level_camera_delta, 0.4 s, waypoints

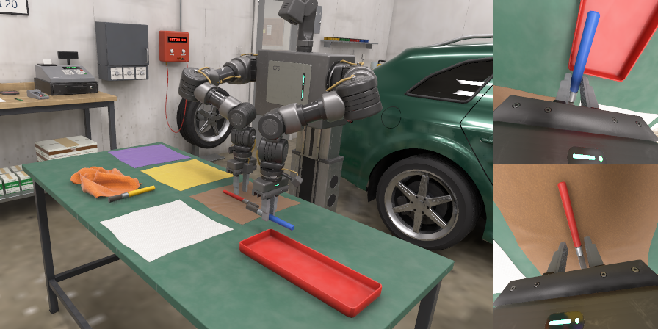R 4 542 1346, 0 100 0, 73 0 68, 33. L 92 508 1065, 0 100 0, -72 0 -69, 18. Base. Camera 1389, 2 31 95, 100 -5 0

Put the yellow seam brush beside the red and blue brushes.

R446463512500528500503 L500500500500500500497 B500500500
